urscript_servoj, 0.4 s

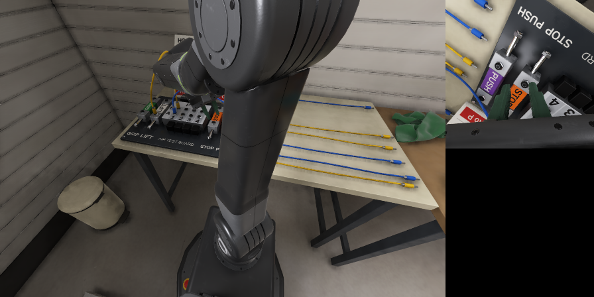R joints -46 11 98 -19 71 15, 409 175 122, 23 -20 -95, -56 77 -30, 26. Torso joints 287. Base. Head 13 48. Camera -93 19 506, 65 15 -74, 23 -97 0
servoj([-0.8019, 0.1910, 1.7061, -0.3245, 1.2424, 0.2705])
rq_move(194)
set_torso([0.287])
set_base([0.000, 0.000, 0.0000])
set_head([0.2280, 0.8386])

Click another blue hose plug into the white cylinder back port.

servoj([-0.6025, 0.2584, 1.6523, -0.3474, 1.3484, -0.1568])
set_base([0.000, 0.000, -0.0002])
